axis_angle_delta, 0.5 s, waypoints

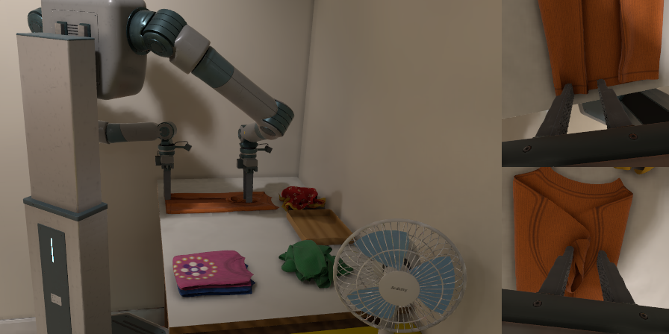R 507 -315 812, -11 -10 -99, -76 -64 14, 40. L 357 -29 807, -11 -9 -99, -76 -64 14, 40. Base. Camera -1088 -1137 1539, 84 43 -32, 47 -88 5

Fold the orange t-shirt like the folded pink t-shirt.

right position: -5.2 -4.4 0.4; rotation: 0.79 -0.61 0.06 0.7
left position: -4.3 -3.6 0.4; rotation: 0.74 -0.67 0.07 0.8
base: 0.0 0.0 0.0
